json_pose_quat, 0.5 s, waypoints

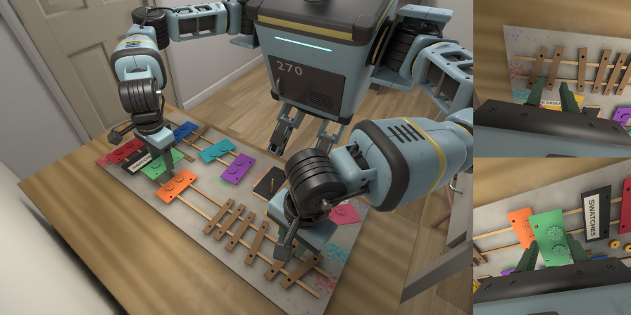R 592 -174 73, 0 0 -100, -4 -100 0, 54. L 596 230 80, 1 -1 -100, -14 -99 1, 31. Base. Camera 833 277 561, -55 -43 -72, -60 80 -2
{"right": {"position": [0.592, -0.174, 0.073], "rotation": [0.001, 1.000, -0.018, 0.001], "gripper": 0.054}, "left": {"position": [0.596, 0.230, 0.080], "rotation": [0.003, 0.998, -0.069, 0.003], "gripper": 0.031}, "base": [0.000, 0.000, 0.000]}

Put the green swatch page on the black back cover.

{"right": {"position": [0.505, -0.059, 0.117], "rotation": [0.002, 1.000, -0.012, -0.001], "gripper": 0.049}}
